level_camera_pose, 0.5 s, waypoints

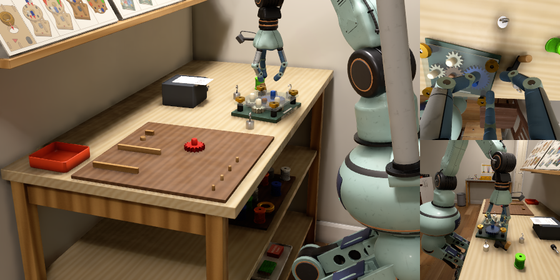R 176 461 1767, 0 100 0, 74 0 68, 40, tips 0 -28 147, 25 14 147, -24 14 147. Base. Camera 554, 0 36 93, 100 1 0
R544615692500600500574500568040t500500500i500500500m500500500 B500500500

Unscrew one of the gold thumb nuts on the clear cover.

R554615686500600500593500462041i500500499m500500499
